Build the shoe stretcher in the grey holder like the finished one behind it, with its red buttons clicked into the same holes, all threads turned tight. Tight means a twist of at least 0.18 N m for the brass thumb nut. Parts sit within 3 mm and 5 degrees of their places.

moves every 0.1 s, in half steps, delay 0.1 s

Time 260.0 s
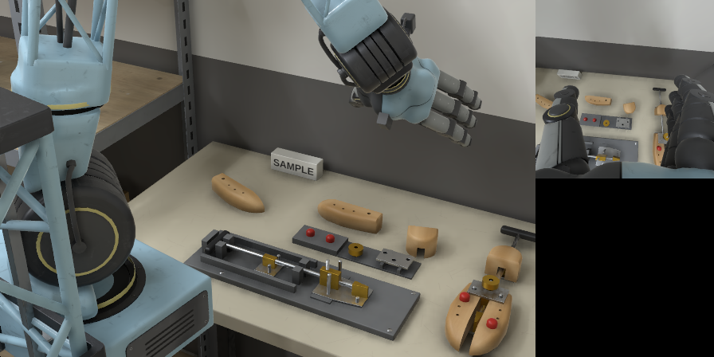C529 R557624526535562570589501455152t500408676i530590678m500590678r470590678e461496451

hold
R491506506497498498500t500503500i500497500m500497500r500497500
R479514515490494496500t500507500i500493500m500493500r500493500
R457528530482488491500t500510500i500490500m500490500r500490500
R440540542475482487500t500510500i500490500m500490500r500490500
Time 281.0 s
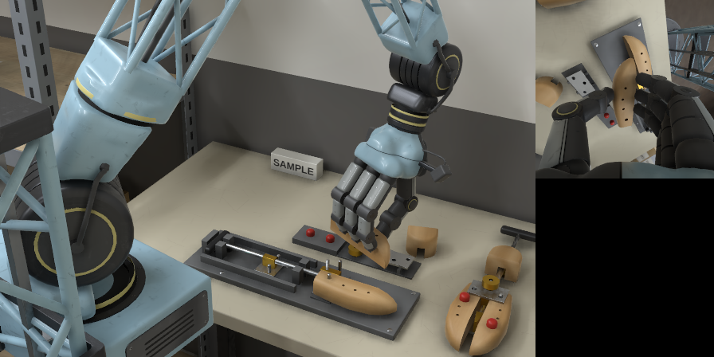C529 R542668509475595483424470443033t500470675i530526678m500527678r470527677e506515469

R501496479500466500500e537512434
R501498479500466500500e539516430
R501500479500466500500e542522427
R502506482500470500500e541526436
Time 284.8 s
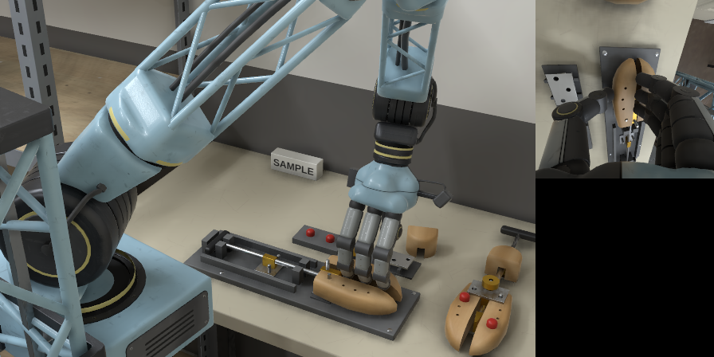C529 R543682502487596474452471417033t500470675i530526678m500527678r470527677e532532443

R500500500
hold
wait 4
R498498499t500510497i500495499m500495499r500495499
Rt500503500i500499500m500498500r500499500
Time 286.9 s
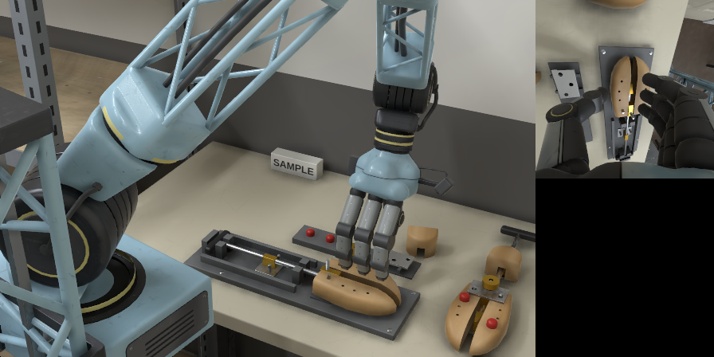C529 R542676502487596474452471417052t500461676i530537678m500537678r470537677e528529442

Rt500484505i500521502m500516504r500523503
Rt500465505i500555498m500535504r500554498
Rt500453500i500572486m500544500r500571485
Rt500463497i500564477m500538496r500562477
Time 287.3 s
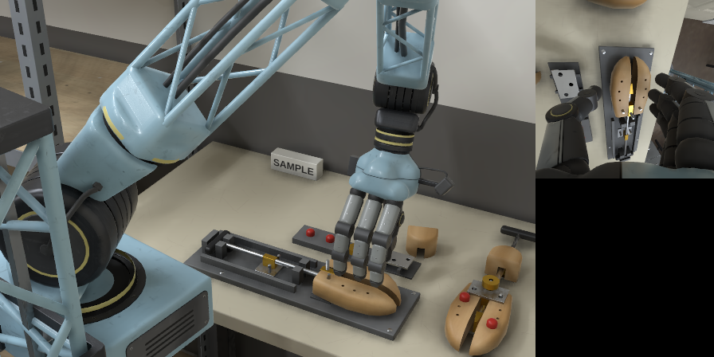C529 R542676502487596474452471417097t500440681i530573681m500561683r470573681e528529442

Rr500531485
Rt500488496r500513491
Ri500507494r500507494
Rr500506495
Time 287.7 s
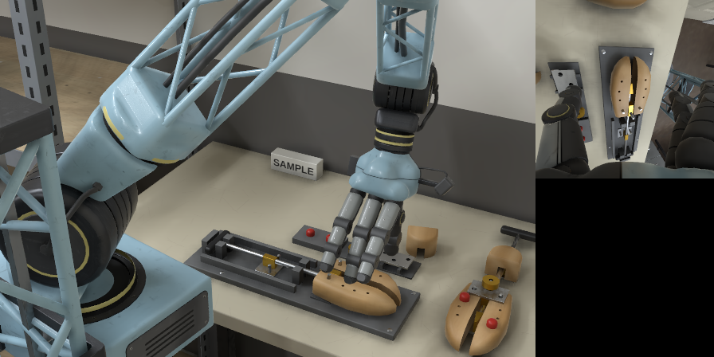C529 R542676502487596474452471417152t500411677i530622659m500590678r470619661e528529442

R502494504498504499500t500501499m500497500
R508484510500510496500t500505500m500493500
R518478523501524491500t500508500m500491500
R531478536504540486500t500510500m500490500
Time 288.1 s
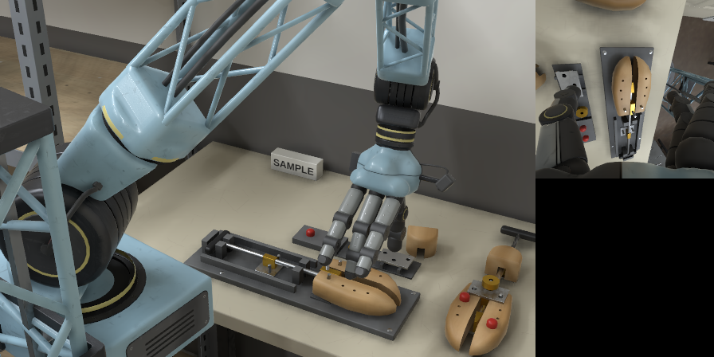C529 R543674503487596475447472420149t500413676i530625657m500585679r470624657e528528442

R542486550506556483500t500510499m500490499
R549494557508564479500t500508499m500489499
R550502563508568479500t500507499m500490499
R552506564508570479500t500506500m500490500
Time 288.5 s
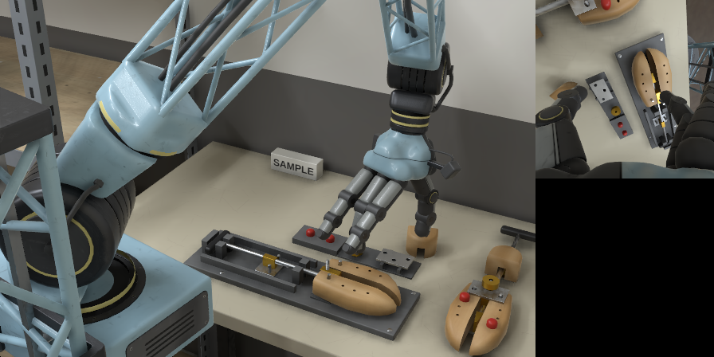C529 R552672514491598483418483446124t500424676i530625657m500571678r470624657e525526447

R553510562509570482500t500507500m500490500
R551512561512570484500t500507500m500489500
R548516559513566487500t500508500m500488500
R544518554512560489500t500509500m500488500
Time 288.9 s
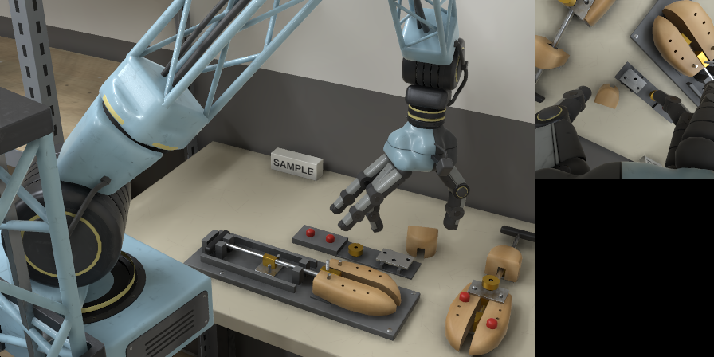C529 R563674527496600493400496492105t500431676i530625657m500559678r470624657e526527456

R535522541510548492500t500509500m500488501
R522524526509530494500t500509500m500495500
R511520512505516496500t500509500m500495500
R502510504t500509500m500497500
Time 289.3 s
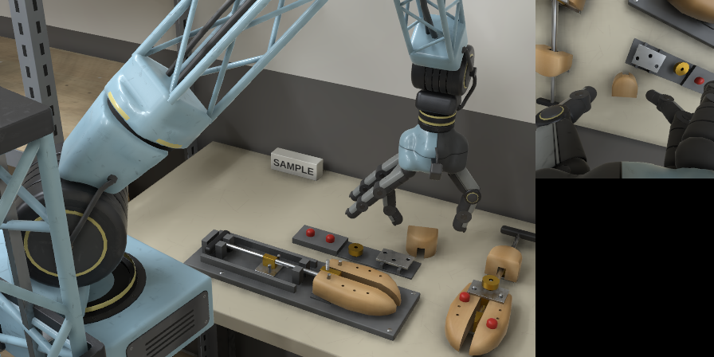C529 R569678534500600500402500521084t500440676i530625657m500548678r470624657e527530462

Rt500509500
Rt500509500
Rt500502499i500499501m500493499r500499501
Rt500501500i500500501m500499500r500501500
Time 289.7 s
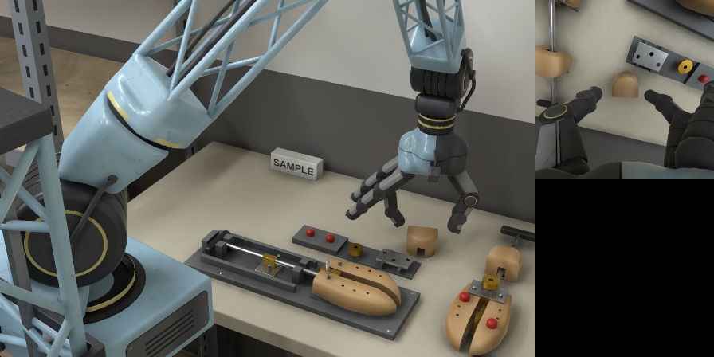C529 R569679535500600500403500523072t500450676i530625657m500545678r470624657e528530463

R499502502t500502500m500501500
R500504504t500503500
R498510506502500501500t500503500
R498518506i500501499
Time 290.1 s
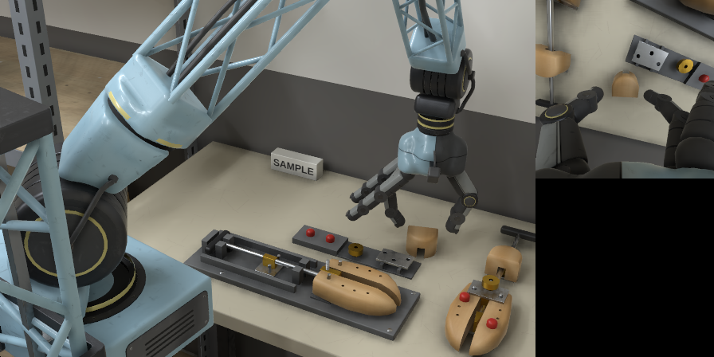C529 R569680535500600500403500522069t500452676i530624658m500544678r470624657e528530464

R499524502
R499528502
R500526500
R500520500
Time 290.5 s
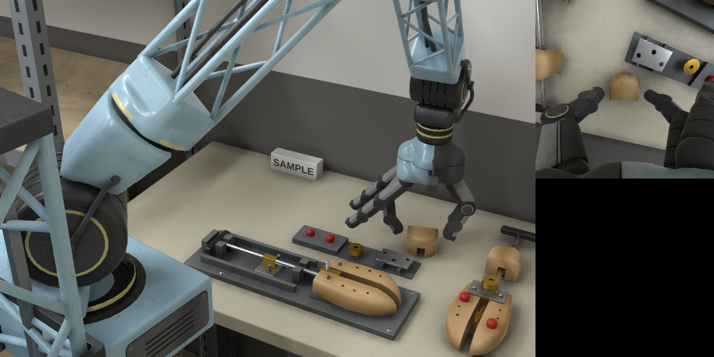C529 R569684536500600501403499522069t500453676i530623658m500544678r470624658e530533465

R500512500
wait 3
R500500500t500503500m500497500r500501499
Rt500505500m500495500
Rt500505500
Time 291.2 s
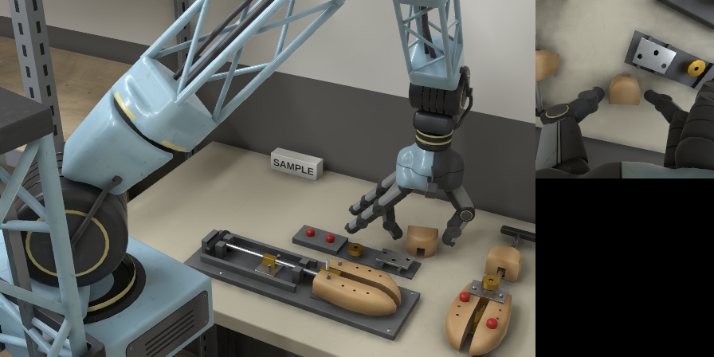C529 R569687536500600501403499522069t500453676i530623658m500544678r470624658e531534466

Rt500505500m500495500
Rt500505500m500495500
Rt500505500m500495500
Rt500505500m500495500
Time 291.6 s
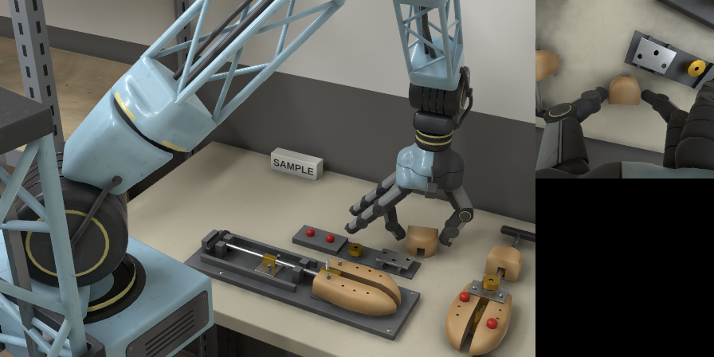C529 R569687536500600501403499522057t500458676i530623658m500538678r470623658e531534466

Rt500505500m500495500
Rt500502499m500497499
Rt500508498i500499501m500488497r500499501
Rt500513497i500495504m500479494r500495504
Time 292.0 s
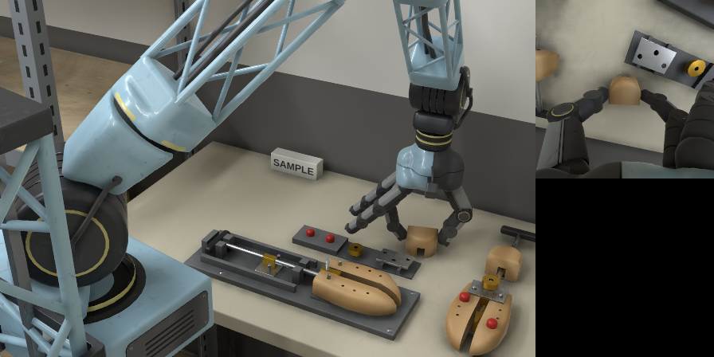C529 R569687536500600501403499522051t500461676i530623658m500536678r470623658e531534466

Rt500516496i500491507m500476493r500491507
Rt500516496i500491507m500476493r500491507
Rt500517496i500492506r500492506
Rt500516496i500492505r500492505
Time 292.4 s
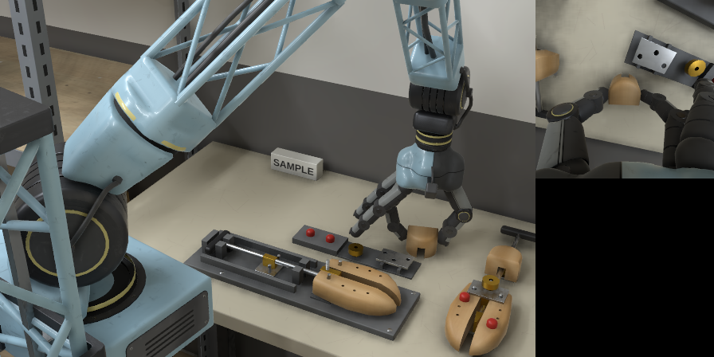C529 R569687536500600501403499522048t500463676i530614665m500534678r470614665e531534466

Ri500492505r500492505
Ri500492505m500476493r500492505
R500498500i500492505r500492505
R494486498501504498500
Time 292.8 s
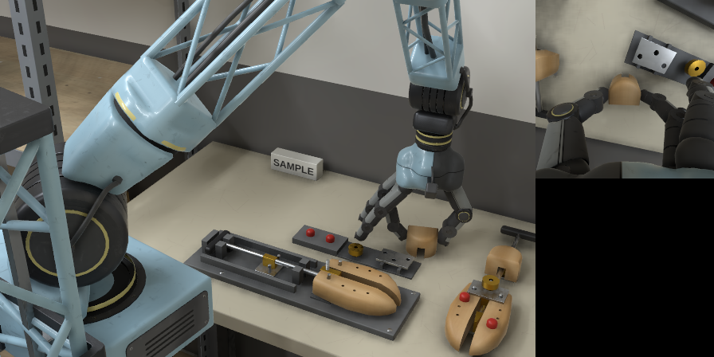C529 R569687536500600501403499522048t500463676i530606671m500534678r470606671e531534466

R486470496501510498500
R461460487500530500500
R436460481499550502500
R417464478499566502500
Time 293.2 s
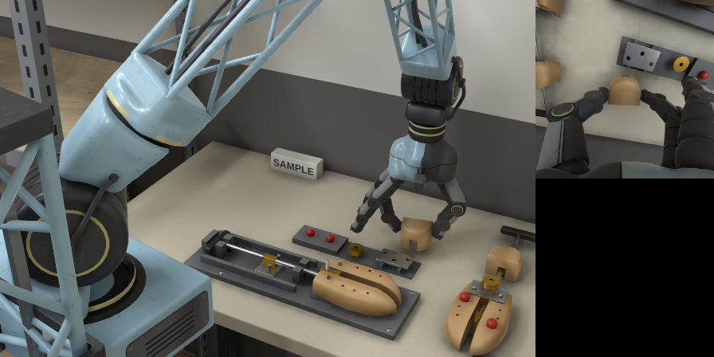C529 R564681534500600502407500536048t500463676i530600674m500534678r470600674e527529465

R409468475500572500500
R408474473500574500500
R407478472499574502500
R406482473498574503500
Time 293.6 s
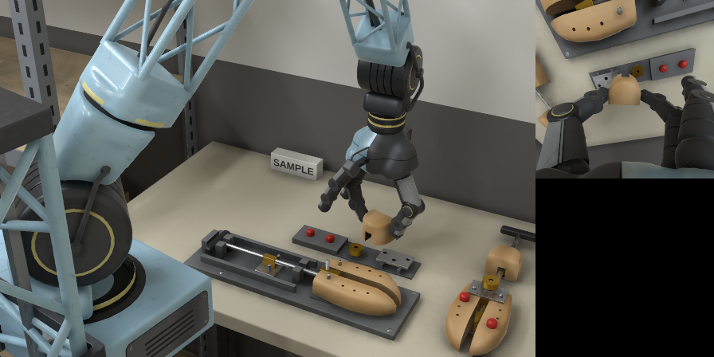C529 R548676530501600502431500572048t500463676i530600674m500534678r470600674e510517468

R406484473498574503500
R408486473499574502500
R408488473499574502500
R407492472499574502500
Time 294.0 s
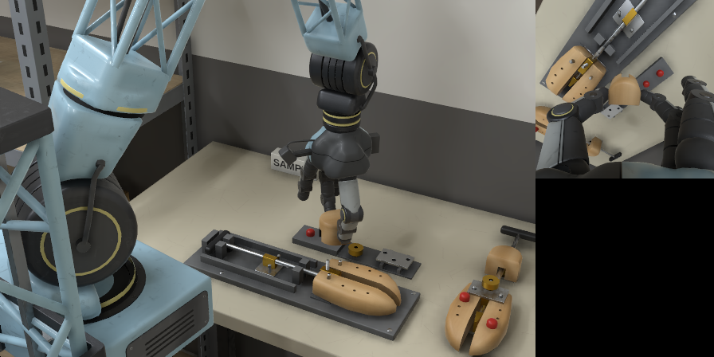C529 R527673523501600501482499598048t500463676i530600674m500534678r470600674e494508470

R407494474499574502500
R412500475499570502500
R420508477499564502500
R441520481499548502500
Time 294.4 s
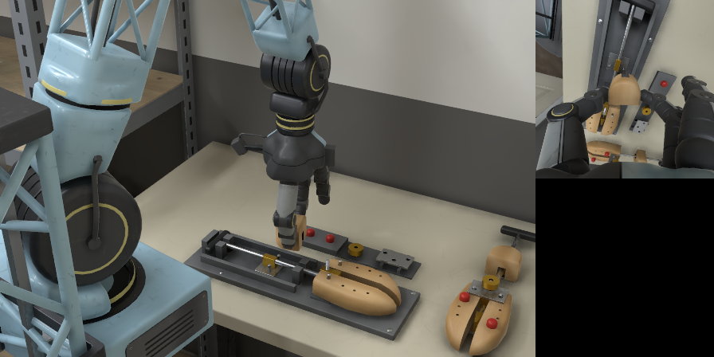C529 R509672518500600501532499595048t500463676i530600674m500534678r470600674e479503471

R463526488499530502500
R484520495
R496508500
R500500500500500500500
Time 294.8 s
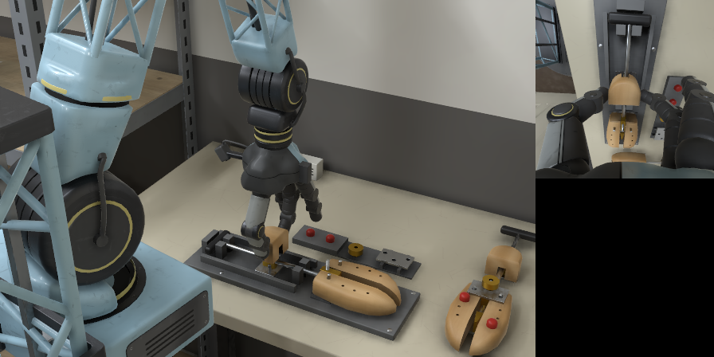C529 R502676516500600500550500587048t500463676i530600674m500534678r470600674e476503475

hold
R500500500
R500502500502500501500
R503504502504500500500
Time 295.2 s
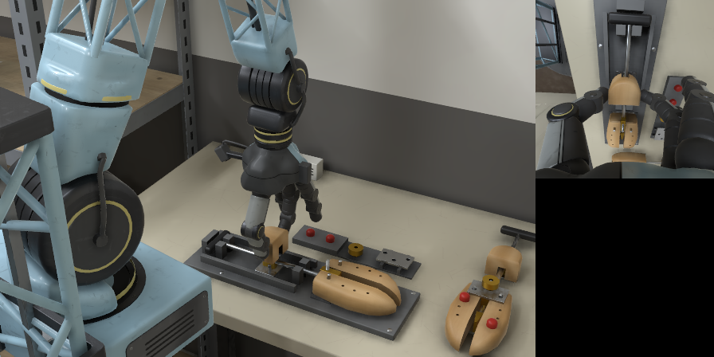C529 R502676516500600500550500587048t500463676i530600674m500534678r470600674e476503475

R504508500504500500500
R503510499
R500512500502500501500
R500510500
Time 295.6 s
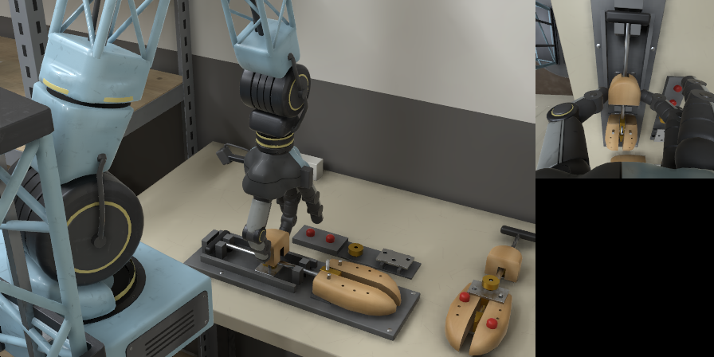C529 R503678516500600503550498587048t500463676i530600674m500534678r470600674e478504475

R500506500
R500504500
R500504500
R500504500
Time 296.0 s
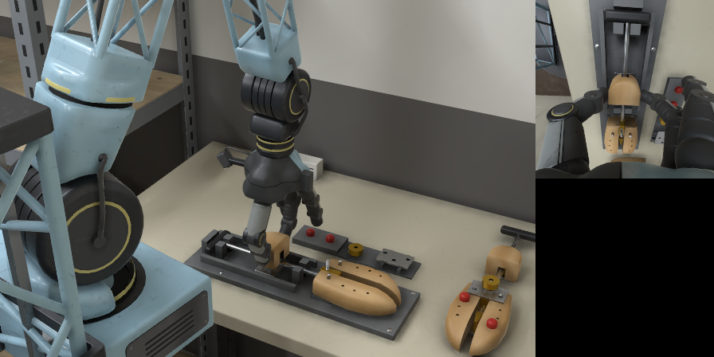C529 R503679516499600503550498587048t500463676i530600674m500534678r470600674e480504476

R500504500
R500506500
R500510500
R500510500
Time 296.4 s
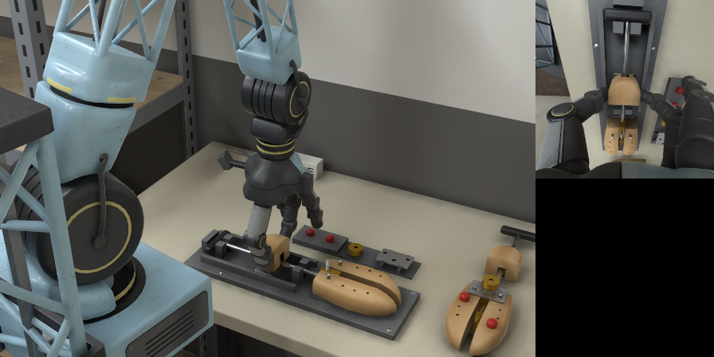C529 R503681516499600503550498587048t500463676i530600674m500534678r470600674e481505477

R500510500
R500508500
R500508500
R500510500
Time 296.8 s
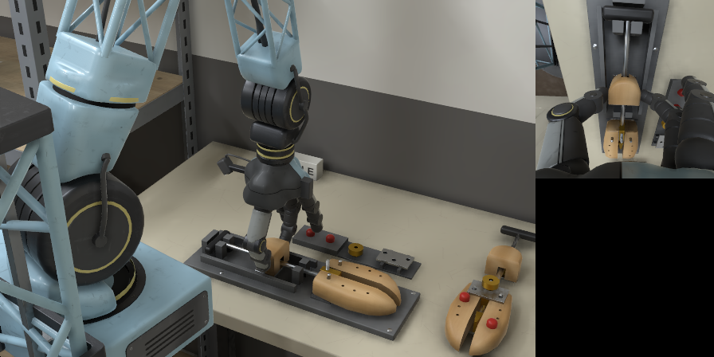C529 R503683516499600503550498587048t500463676i530600674m500534678r470600674e482506479

R500510500
hold
R500500500
hold
R500500500
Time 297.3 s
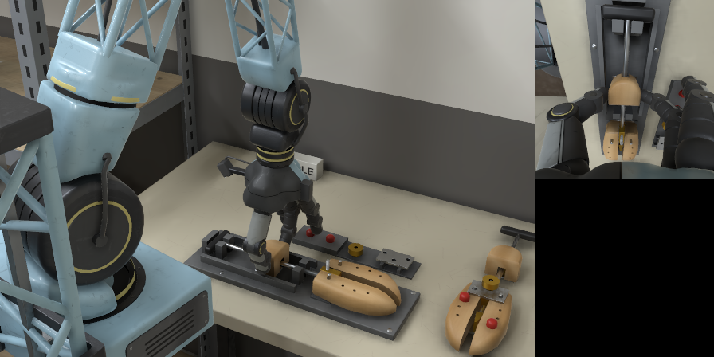C529 R503683516499600503550498587048t500463675i530600674m500534678r470600674e483507480

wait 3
Rt500510498i500499500m500484496
R501498498t500502500i500499500m500496500
Rt500499500i500501500m500501500
Ri500501500
Rt500499500
R500496500m500500499
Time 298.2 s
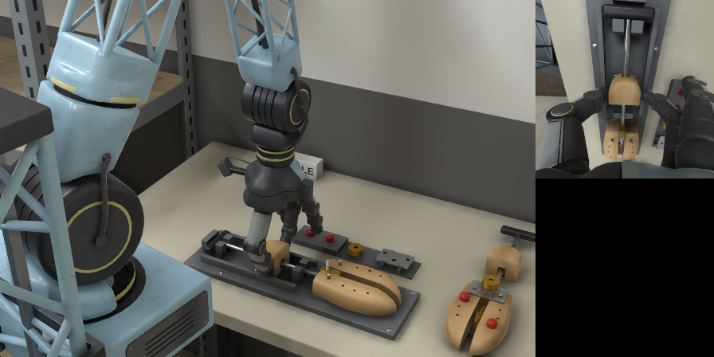C529 R503683516499600503550498587051t500461676i530601674m500536678r470600674e483506479

R500486500t500496500m500503500
R502472501500498500500t500492500i500510494m500508500r500510494
R511448502500490500500t500492500i500513492m500508500r500514491
R524432503500478500500t500495500i500513491m500505500r500518487
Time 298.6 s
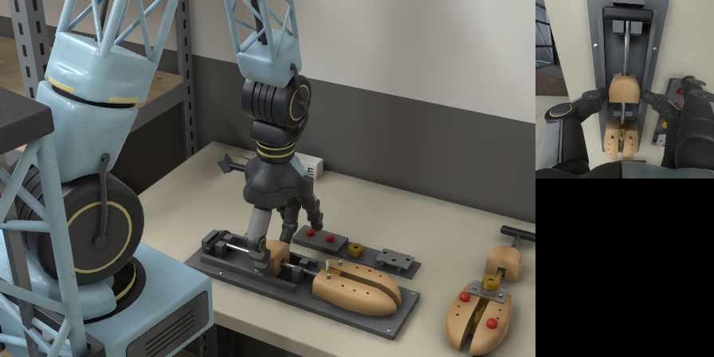C529 R503681516499600503550498587058t500458676i530602674m500539678r470602674e481505477

R552440507501456498500t500498500i500510492r500513490
R581466511499432497500i500509493r500511491
R596492513498418499500i500510492
R598504513498416499500i500508494r500505496
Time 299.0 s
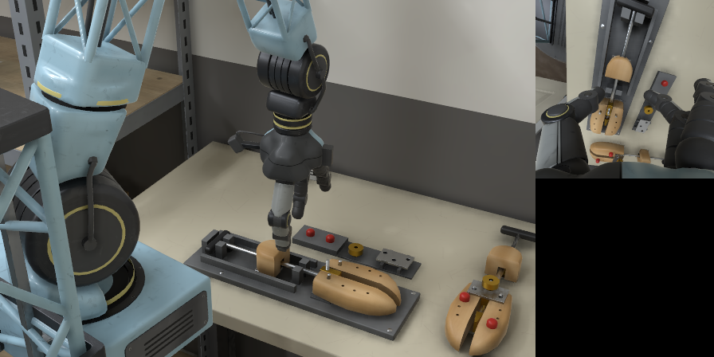C529 R512670518500600503523497597067t500454676i530617663m500544678r470620661e478502468

R597512512499416497500
R598516513499416497500
R596522513499418497500i500501499
R596526513501420498500
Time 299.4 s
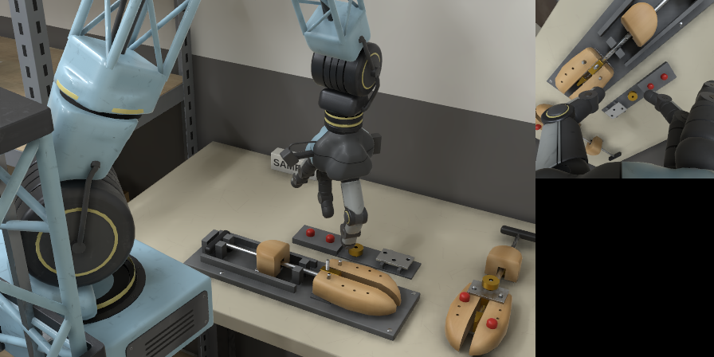C529 R532671520499600502464498593067t500454676i530623658m500544678r470625657e494508466

R588528511501422498500
R581530511502430497500
R557532508500450496500
R535530505499470497500
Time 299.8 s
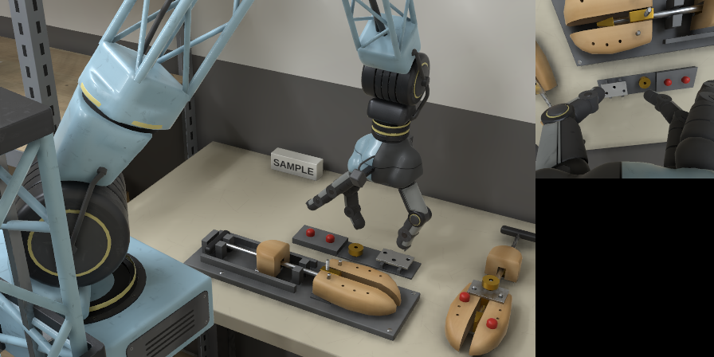C529 R548676522499600501425498566067t500454676i530623659m500544678r470625657e512517463

R514520504499486497500
hold
hold
R500498500
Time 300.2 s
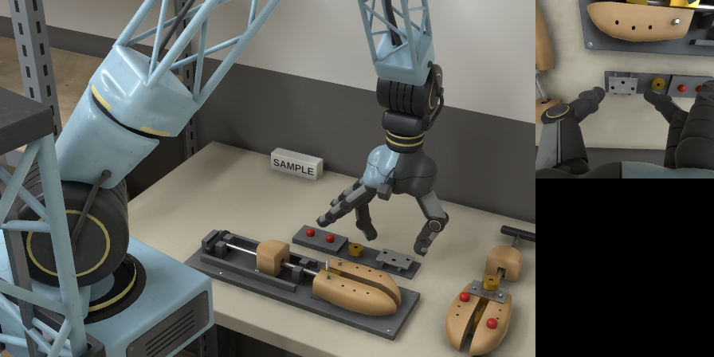C529 R555681523500600501413500549067t500454676i530623659m500544678r470625657e517521464

hold
R500504500t500503500m500497500
R499512497499500502500t500507500m500493500
R499520497t500510500m500490500
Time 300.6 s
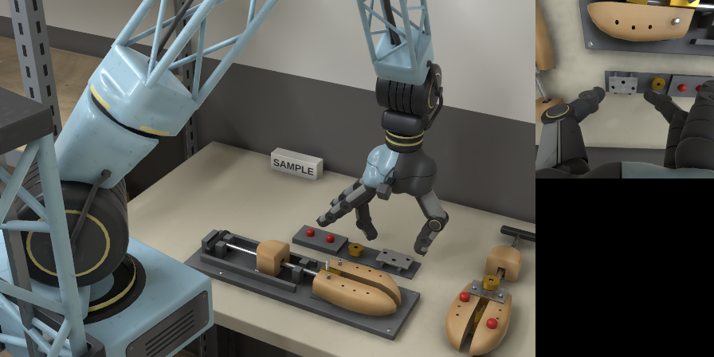C529 R555681523501600501413500550066t500454676i530623659m500543678r470625657e517521464

R499524497499500502500t500502500i500501499m500497500r500499501
R498520499t500508499i500499501m500489498r500495504
R500516500t500502500i500502498m500498500r500499500
Rt500501500i500502498m500499500r500501499
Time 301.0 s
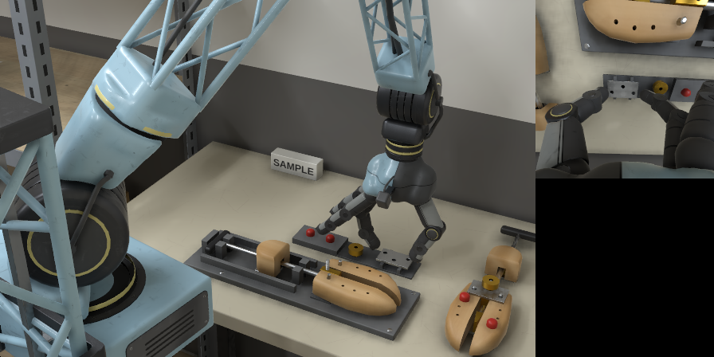C529 R555685523500600501413499549052t500460676i530622659m500535678r470624658e520523465

Rt500507499i500500499m500492499r500500501
R500500500t500501500i500502498m500500501r500502499
Rt500503500m500496500
Rt500499501m500504501
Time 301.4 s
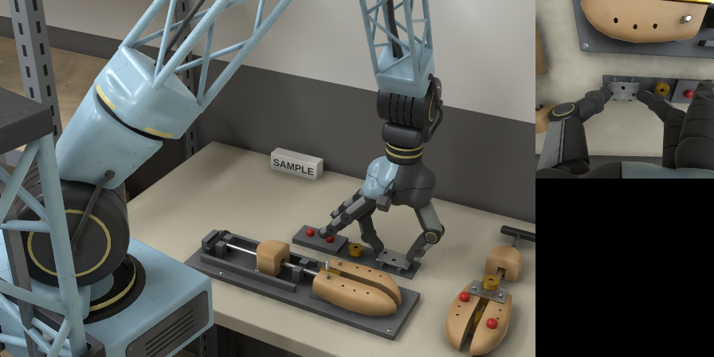C529 R555686523500600501413499550040t500465675i530620661m500529677r470623658e520524466

Rt500501500m500499500
Rt500504500m500496500
Rt500505500
Rm500496500
Rt500505500m500496500
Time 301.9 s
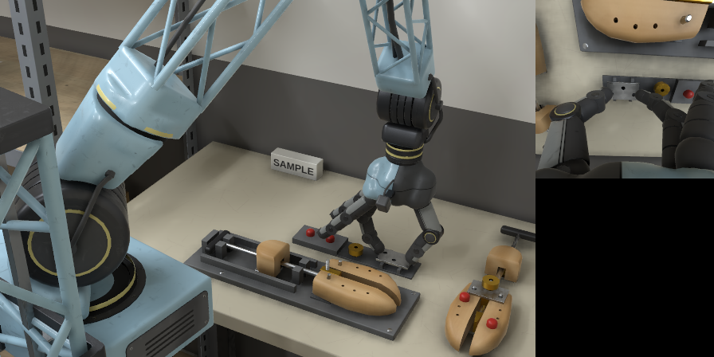C529 R555687523500600501413499550037t500468676i530621660m500528678r470625657e520524466

Rt500505500m500496500
Rt500500501m500500501
Rt500504499i500502498m500493498r500499501
Rt500508497i500498501m500487495r500495504
Rt500512496i500494505m500482493r500491508
Ri500493506
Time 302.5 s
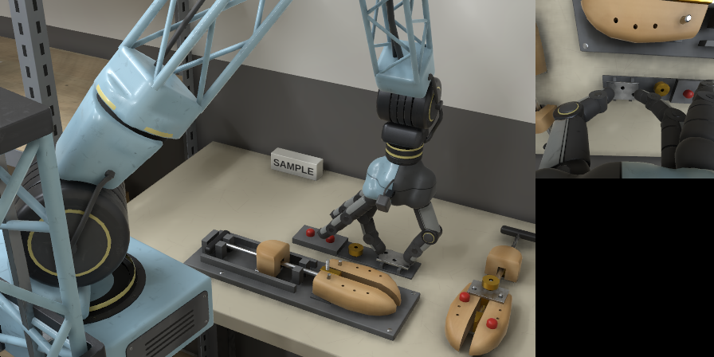C529 R555686523500600501413499550033t500470676i530621661m500526678r470624657e520524466

Ri500494504r500492506
Ri500495503r500492506
Ri500496503r500492506
Ri500493504r500492505
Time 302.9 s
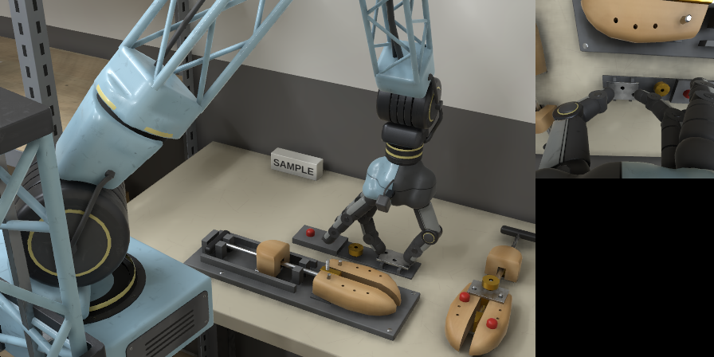C529 R555686523500600501413499550033t500470676i530610668m500526678r470613667e520524466

Rr500496503
R498492499500502500500i500497502
R497476498500504500500i500496502r500498501
R486462491500520500500r500500499
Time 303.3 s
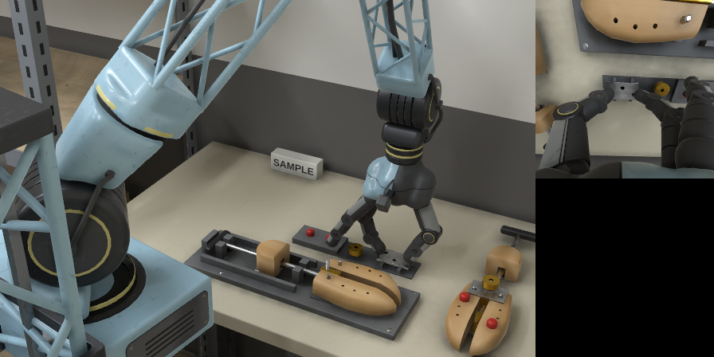C529 R555686523500600501413499550033t500470676i530604672m500526678r470607671e520524466

R470454481500546500500i500498501
R454454471500570500500i500498501
R446458466500582500500
R445466463499588502500
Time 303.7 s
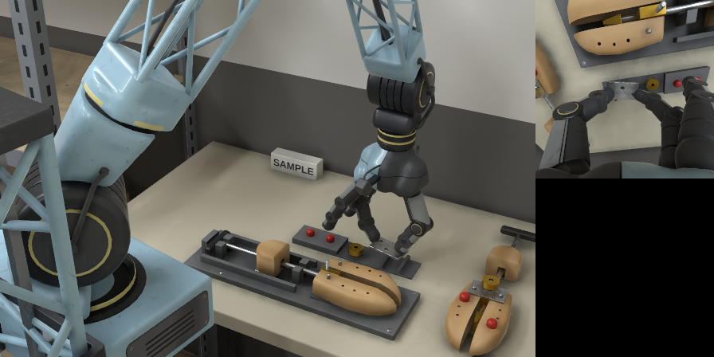C529 R551679521500600501426499567033t500470676i530601674m500526678r470602674e510516464

R445472460499590502500
R444476462499590502500i500498501
R442480461499588502500
R444486462499586502500
